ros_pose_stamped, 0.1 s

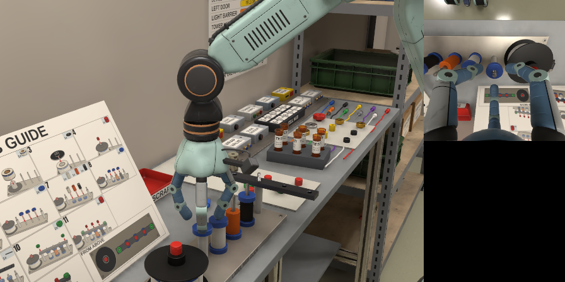R 365 205 109, -1 1 -100, 48 88 0, 46, tips 0 -31 146, 27 15 146, -27 15 146. Base. Camera -57 858 543, 49 -80 -35, -85 -52 0
pose: {position: {x: 0.3648, y: 0.2047, z: 0.1090}, orientation: {x: -0.249, y: -0.968, z: -0.002, w: 0.004}}
gripper: {position: 0.0462}
thumb: {thumb_x: 0.0000, thumb_y: -0.0314, thumb_z: 0.1462}
index: {index_x: 0.0270, index_y: 0.0154, index_z: 0.1465}
middle: {middle_x: -0.0267, middle_y: 0.0152, middle_z: 0.1463}
base: {forward: 0.0000, left: 0.0000, turn_left: 0.000}

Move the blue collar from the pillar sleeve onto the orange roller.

pose: {position: {x: 0.3648, y: 0.2048, z: 0.0936}, orientation: {x: -0.249, y: -0.968, z: -0.002, w: 0.004}}
thumb: {thumb_x: 0.0000, thumb_y: -0.0315, thumb_z: 0.1461}
index: {index_x: 0.0272, index_y: 0.0154, index_z: 0.1464}
middle: {middle_x: -0.0273, middle_y: 0.0151, middle_z: 0.1463}
base: {forward: 0.0000, left: -0.0002, turn_left: 0.000}
